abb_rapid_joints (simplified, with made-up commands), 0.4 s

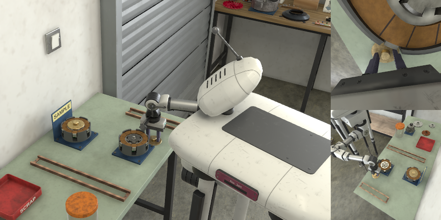R joints 83 96 -87 116 -90 91 -81, 649 -213 16, 4 -12 -99, 92 39 -1, 38. Torso joints 595. Base. Camera -379 978 1202, 53 -65 -55, -75 -66 6
MoveAbsJ [83.2,96.3,-87.3,115.7,-90.1,91.3,-80.5], v10, fine, tool0;
g_MoveTo 37.6;
Set_torso [594.9];
Set_base [0.0,0.0,0.0];

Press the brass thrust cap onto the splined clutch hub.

MoveAbsJ [83.3,96.3,-87.4,115.6,-90.2,91.3,-80.7], v10, fine, tool0;
g_MoveTo 0.0;
Set_base [0.0,-0.2,0.0];
